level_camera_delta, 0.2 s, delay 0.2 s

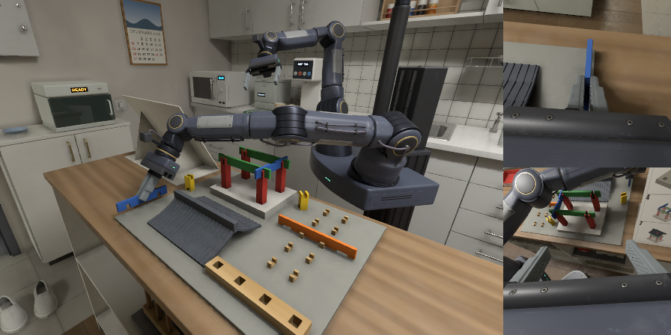R 34 68 975, -17 65 -74, -91 19 38, 110. L -302 342 613, -44 74 -51, -76 0 65, 7. Base. Camera 1269, 0 38 92, 100 -1 0

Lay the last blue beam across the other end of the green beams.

R500500500500500500500 L500490500500500500493 B500500500
